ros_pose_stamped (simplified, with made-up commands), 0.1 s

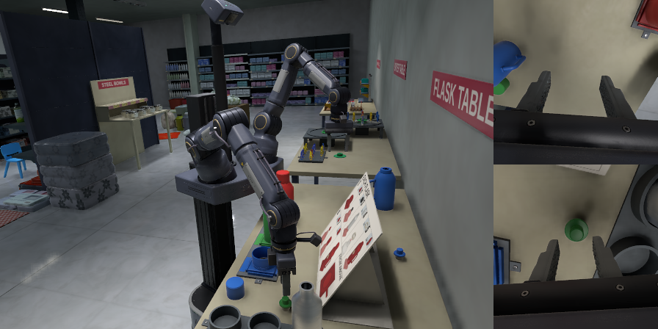R 585 -374 80, 0 0 -100, 70 -72 0, 40. L 408 251 307, -1 0 -100, -83 -56 1, 60. Base. Camera 1062 -987 690, -67 68 -30, 73 68 -6
right_pose: {position: {x: 0.5852, y: -0.3738, z: 0.0800}, orientation: {x: 0.926, y: 0.377, z: 0.000, w: 0.001}}
right_gripper: {position: 0.0401}
left_pose: {position: {x: 0.4077, y: 0.2508, z: 0.3073}, orientation: {x: 0.883, y: -0.469, z: -0.005, w: 0.000}}
left_gripper: {position: 0.0598}
base: {forward: 0.0000, left: 0.0000, turn_left: 0.000}

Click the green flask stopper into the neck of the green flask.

right_pose: {position: {x: 0.5851, y: -0.3744, z: 0.0755}, orientation: {x: 0.926, y: 0.377, z: 0.000, w: 0.001}}
left_pose: {position: {x: 0.4077, y: 0.2509, z: 0.3072}, orientation: {x: 0.883, y: -0.469, z: -0.005, w: 0.000}}
